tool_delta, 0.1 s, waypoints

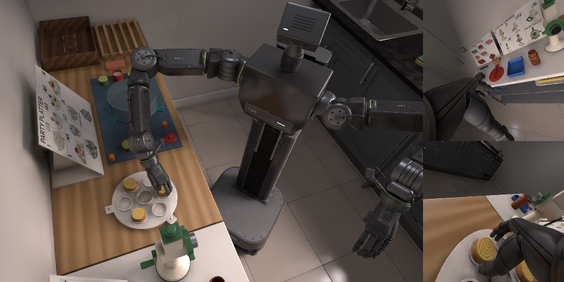R -106 1006 577, 0 100 0, 64 0 -77, 52, tips 12 6 105, 20 71 105, 6 72 106, -8 34 52, -18 33 46. L 459 751 306, 0 100 0, 52 0 85, 81, tips 13 10 103, 18 -89 104, 3 -90 105, -11 -90 102, -24 -88 86. Base. Camera 1062, 6 78 62, 100 -8 0

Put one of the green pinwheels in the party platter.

R485433475500500519507t500498500i500505500m500504500r500500502l500500501 L500500500500500500500 B500501501
